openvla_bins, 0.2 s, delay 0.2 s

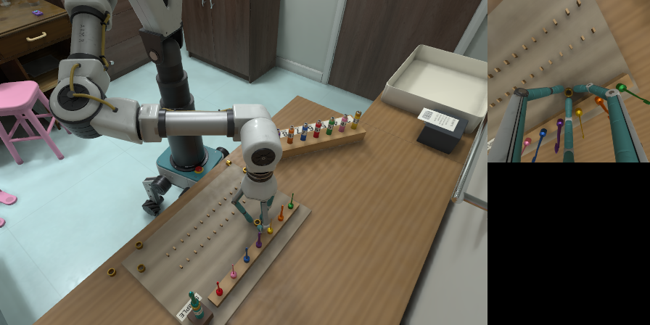R 38 160 801, 1 67 74, 97 17 -17, 23, tips 0 -18 199, 16 9 199, -16 9 199. Base. Camera 724, -1 -67 -74

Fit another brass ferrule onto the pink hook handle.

128 128 128 128 128 128 34 128 128 128 128 128 128 128 128 128 128 128 128
